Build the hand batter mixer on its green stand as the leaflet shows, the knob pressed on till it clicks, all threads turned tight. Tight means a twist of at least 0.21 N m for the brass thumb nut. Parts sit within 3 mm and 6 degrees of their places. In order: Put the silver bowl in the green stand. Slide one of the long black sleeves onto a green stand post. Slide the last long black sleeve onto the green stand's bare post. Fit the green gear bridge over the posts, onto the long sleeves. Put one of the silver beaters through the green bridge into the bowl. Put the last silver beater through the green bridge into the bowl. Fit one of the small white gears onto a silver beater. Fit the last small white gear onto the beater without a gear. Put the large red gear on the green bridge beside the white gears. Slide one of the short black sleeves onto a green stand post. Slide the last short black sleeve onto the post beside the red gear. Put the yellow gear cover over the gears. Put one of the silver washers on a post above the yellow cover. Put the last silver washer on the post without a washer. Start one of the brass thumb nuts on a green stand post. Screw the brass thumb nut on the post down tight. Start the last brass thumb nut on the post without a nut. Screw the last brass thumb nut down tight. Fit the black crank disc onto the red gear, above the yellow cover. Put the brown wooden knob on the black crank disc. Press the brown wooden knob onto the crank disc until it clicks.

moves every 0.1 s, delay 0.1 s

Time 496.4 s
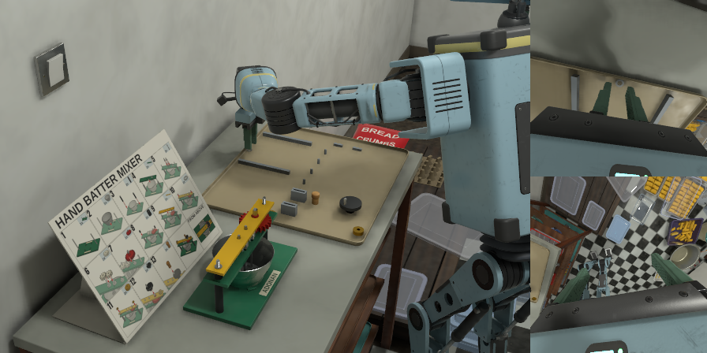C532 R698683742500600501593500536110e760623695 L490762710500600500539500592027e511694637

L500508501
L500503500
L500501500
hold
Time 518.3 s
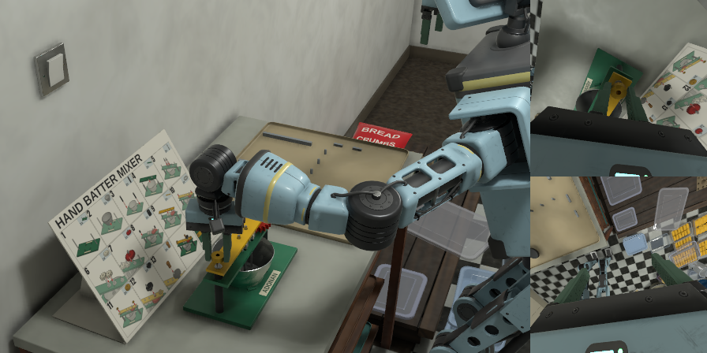C532 R618683731500600501551500586110e695623732 L475728535501600500401501512027e547680507

hold
L500494500
L500490501
L500491501
hold
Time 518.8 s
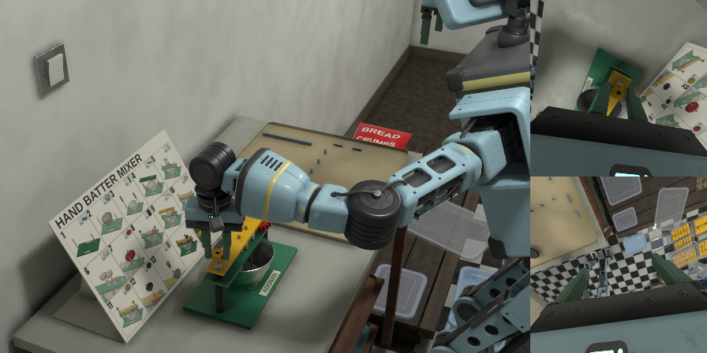C532 R618683731500600501551500586110e695623732 L475726535501600501401501513027e547680507

hold
hold
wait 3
L500503499
L500506499
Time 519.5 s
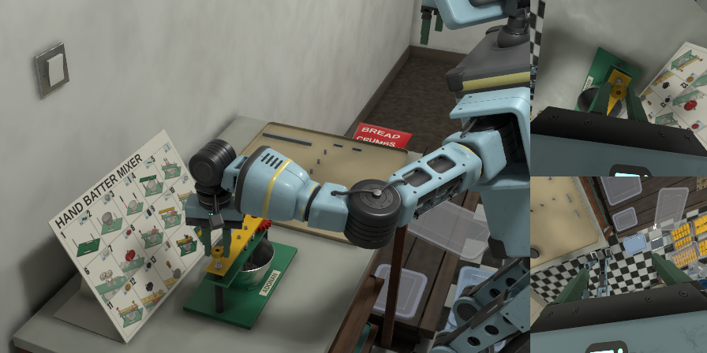C532 R618683731500600501551500586110e695623732 L475725535501600501401501513027e547680507

L500505499
hold
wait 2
L500501500
L500502500
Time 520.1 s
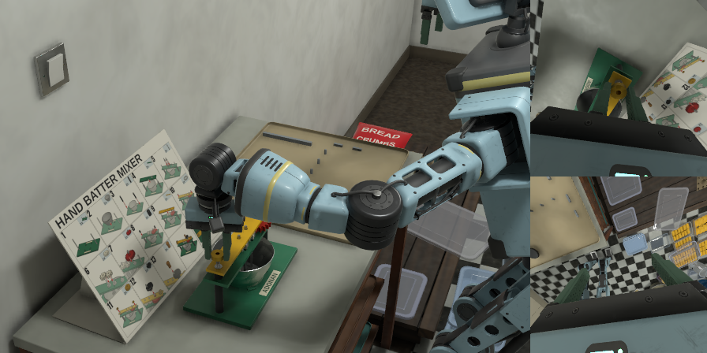C532 R618683731500600501551500586110e695623732 L475727535501600501401501513027e547680507

L500503500
L500504500
L500504500
L500504500
